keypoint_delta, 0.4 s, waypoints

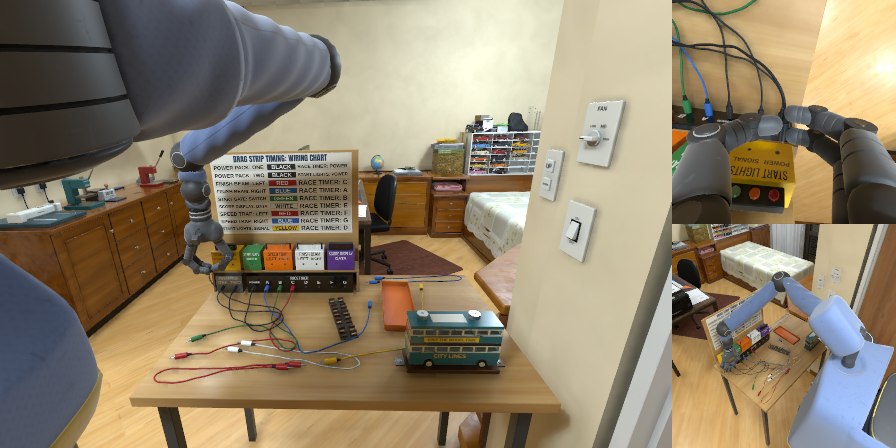R -403 439 886, 0 100 7, -100 0 -5, 3, tips 0 -14 159, 15 10 160, -15 13 161. Base. Camera 556, -1 31 95, 100 2 0

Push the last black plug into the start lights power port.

R501504511496501501505501502t500515490i500490494m500487493 B500500500
